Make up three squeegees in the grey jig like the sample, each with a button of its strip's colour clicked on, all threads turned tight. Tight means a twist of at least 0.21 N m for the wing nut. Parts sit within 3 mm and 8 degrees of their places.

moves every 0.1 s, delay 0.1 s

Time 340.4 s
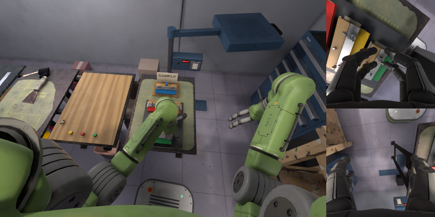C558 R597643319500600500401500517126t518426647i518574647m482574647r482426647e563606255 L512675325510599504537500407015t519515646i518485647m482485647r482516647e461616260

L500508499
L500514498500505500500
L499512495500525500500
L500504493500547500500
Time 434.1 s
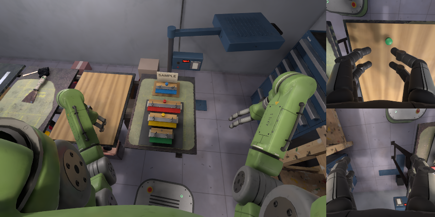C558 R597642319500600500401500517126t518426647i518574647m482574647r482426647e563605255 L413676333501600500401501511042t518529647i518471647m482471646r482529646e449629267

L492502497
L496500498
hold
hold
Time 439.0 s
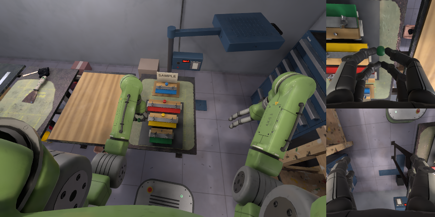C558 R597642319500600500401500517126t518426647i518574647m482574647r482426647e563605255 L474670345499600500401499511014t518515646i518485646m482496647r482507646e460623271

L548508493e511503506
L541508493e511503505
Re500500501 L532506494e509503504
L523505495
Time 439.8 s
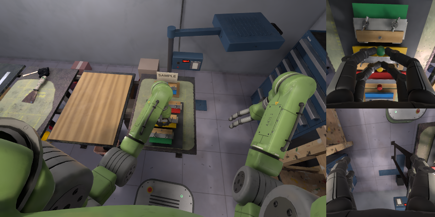C558 R597642319500600500401500517126t518426647i518574647m482574647r482426647e563605255 L502675341500600500401500510014t518515646i518485646m482496647r482507646e467624274

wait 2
L500499499
L500500496
L499502490
L498503487
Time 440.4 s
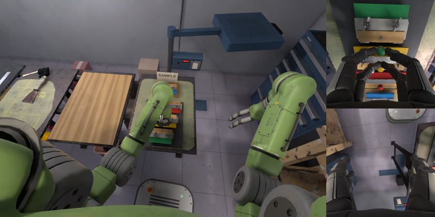C558 R597642319500600500401500517126t518426647i518574647m482574647r482426647e563605255 L502675341500600500401500511014t518515646i518485646m482496647r482507646e467624273

L498504488
L499504491
L499505493
L499505496
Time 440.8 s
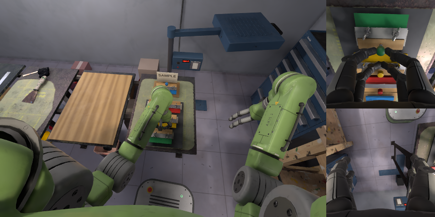C558 R597642319500600500401500517126t518426647i518574647m482574647r482426647e563605255 L502677337500600500401500511014t518515646i518485646m482496647r482507646e465625270

L499506497
L500507498
L500507499
L499505499
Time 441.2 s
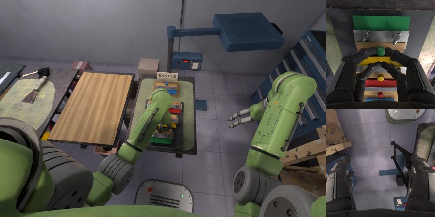C558 R597642319500600500401500517126t518426647i518574647m482574647r482426647e563605255 L502679335500600500401500510014t518515646i518485646m482496647r482507646e464626268

L499503499
hold
hold
hold
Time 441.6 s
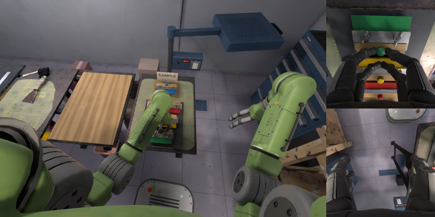C558 R597642319500600500401500517126t518426647i518574647m482574647r482426647e563605255 L502681336500600500401500511014t519515646i518485645m482496647r482507646e464626268

L500500499t500493497i500509497m500511495r500489495
L500501499t500499500i500501500m500501500r500499500
Lt500501500i500499500m500499500r500501500
Lt500501500i500499500m500499500r500501500
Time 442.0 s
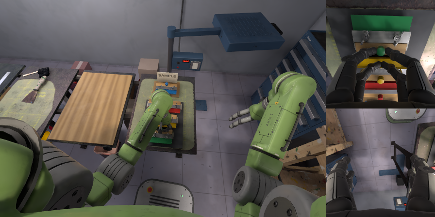C558 R597642319500600500401500517126t518426647i518574647m482574647r482426647e563605255 L502681336500600500401500511016t519516646i518484646m482496647r482508647e464626268

L499496499t500502499i500498499m500498499r500502499
L499492500t500502499i500497499m500498499r500502499
L499489500t500507500i500493500m500490499r500510499
L500489499t500505501i500494501m500486500r500511500
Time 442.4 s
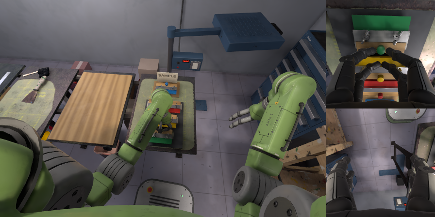C558 R597642319500600500401500517126t518426647i518574647m482574647r482426647e563605255 L502679336500600500401500511022t519519646i518481645m482493646r482510646e464626268

L499493499t500502500i500497501
Lt500498501i500501501
Lt500498500m500497500
Li500502500
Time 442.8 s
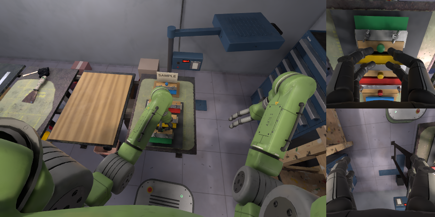C558 R597642319500600500401500517126t518426647i518574647m482574647r482426647e563605255 L502677336500600500401500511028t519522647i518477646m482480646r482520646e464625269

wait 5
Lt500496500i500505500m500504500r500495500
hold
Lt500496500i500505500m500505500
Lt500496500i500505500m500505500r500495500
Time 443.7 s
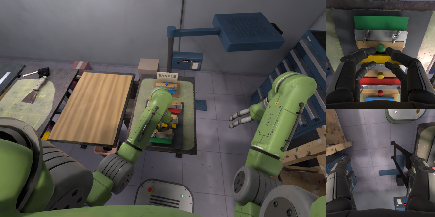C558 R597642319500600500401500517126t518426647i518574647m482574647r482426647e563605255 L502677336500600500401500511019t519517646i518483646m482482646r482517646e464625269

Lt500496500i500505500m500505500r500495500
Lt500496500i500505500m500505500r500495500
Lt500496500i500505500m500505500r500495500
Lt500496500i500505500m500505500r500495500
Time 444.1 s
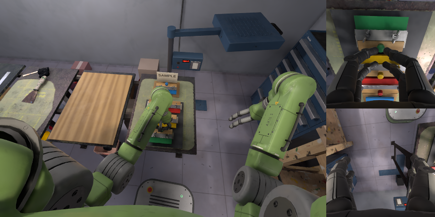C558 R597642319500600500401500517126t518426647i518574647m482574647r482426647e563605255 L502677336500600500401500511008t519512646i518488647m482488647r482511647e464625269

Lt500496500i500505500m500505500r500495500
Lt500496500i500505500m500505500r500495500
Lt500496500i500504500m500504500
Lt500499500i500502499m500502499r500498499
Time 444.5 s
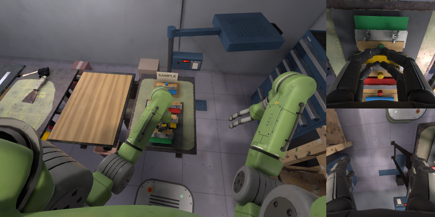C558 R597642319500600500401500517126t518426647i518574647m482574647r482426647e563605255 L502677336500600500401500511000t519507647i518493647m482493647r482507647e464625269

Lt500495498i500509496m500509496r500491496
Lt500496498i500507497m500507497r500493497
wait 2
L499501499
L499503499
L499506499i500505498
L500507499t500497499m500506498
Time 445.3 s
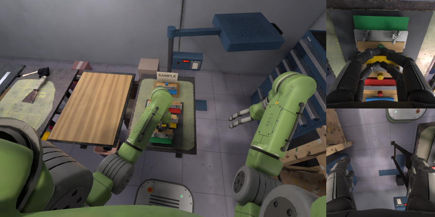C558 R597642319500600500401500517126t518426647i518574647m482574647r482426647e563605255 L502678336500600500401500511000t519507646i518495646m482494647r482506647e464625269

L499509499r500494498
L499512499t500494497i500507497m500509496r500491496
L498515499
L498518499i500508498m500510496r500490496
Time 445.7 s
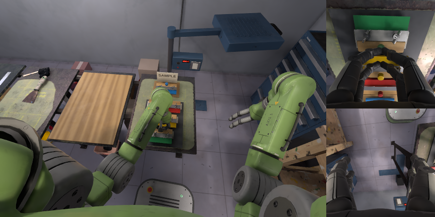C557 R597642320500600500401500517126t518426647i518574647m482574647r482426647e563605256 L502678337500600500401500511000t519508646i518496645m482494647r482506647e465625270

L498518499t500493498i500508498
hold
hold
L498507498500500500500t500494499i500507499m500509496r500491496
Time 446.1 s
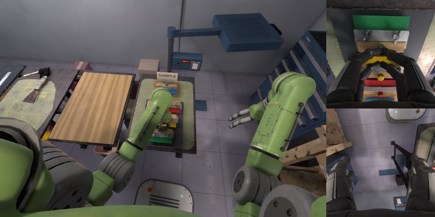C557 R597642320500600500401500517126t518426647i518574647m482574647r482426647e563605257 L502679338500600500401500511000t519508646i518496644m482494647r482506647e465626271

L498494498t500502500i500497501m500499498r500501498
L495475498t500518501i500480502m500482500r500519500
L490456499t500529500i500468501m500470500r500530500
L478450497t500525500i500471500m500472500r500528500
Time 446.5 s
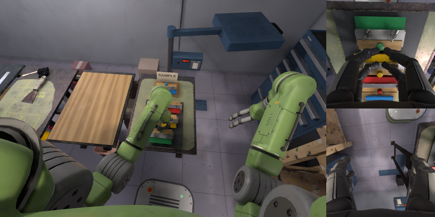C558 R597642319500600499401500517126t518426647i518574647m482574647r482426647e563605254 L500672335500600499401500511017t519519647i518485647m482485647r482515647e464624268

L466454496i500483500m500483500
L459460496
L459467498r500503500
L466475499
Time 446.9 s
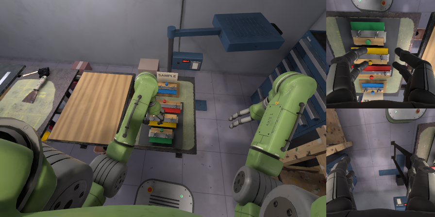C558 R597642320500600500401500517126t518426647i518574647m482574647r482426647e563605256 L487654335501600501401501511059t519538646i518463647m482463647r482537646e461616267

L476481499
L487489498
L495496498
hold
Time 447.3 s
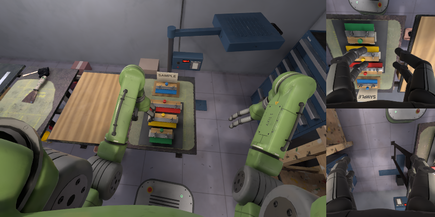C558 R597642319500600500401500517126t518426647i518574647m482574647r482426647e563605255 L479648334500600500401500511059t519538646i518463647m482463647r482538646e459610264

hold
hold
hold
hold
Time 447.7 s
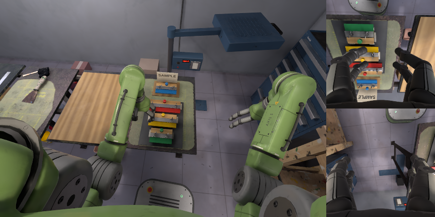C558 R597642319500600500401500517126t518426647i518574647m482574647r482426647e563605255 L479648334500600500401500511059t519538646i518463647m482463647r482538646e459610264

hold
hold
hold
hold
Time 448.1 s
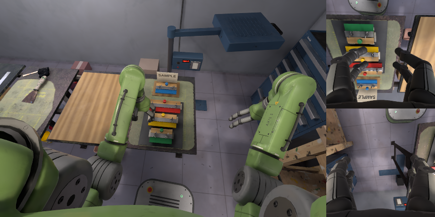C558 R597642319500600500401500517126t518426647i518574647m482574647r482426647e563605255 L479648334500600500401500511059t519538646i518463647m482463647r482538646e459610264

done
